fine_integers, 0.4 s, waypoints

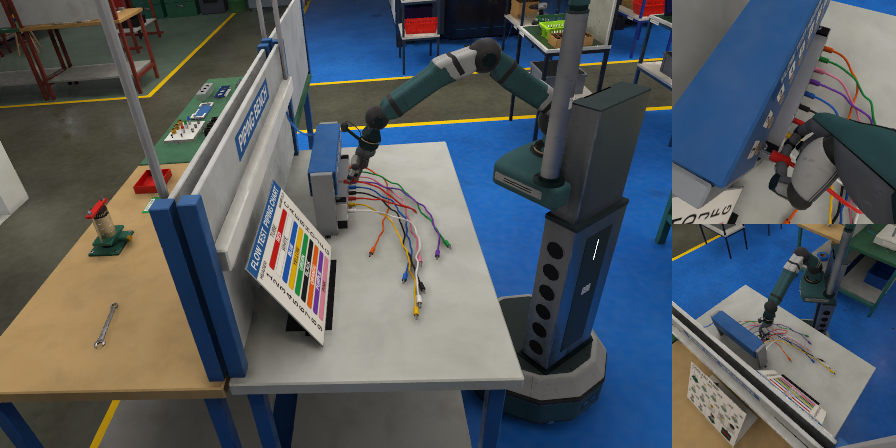R 364 611 168, -25 70 -67, 60 -43 -67, 2, tips 18 34 106, 20 57 108, 6 45 62. Base. Camera -842 1355 964, 72 -41 -55, -54 -84 -9
36391,61073,16792,-21318,-8688,-521,206,1773,3426,10613,1966,5716,10795,629,4547,6240,0,0,0

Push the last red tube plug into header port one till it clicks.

36423,60957,16565,-21301,-8691,-501,0,1951,4319,10220,2055,4809,10290,631,4557,6242,0,1,2
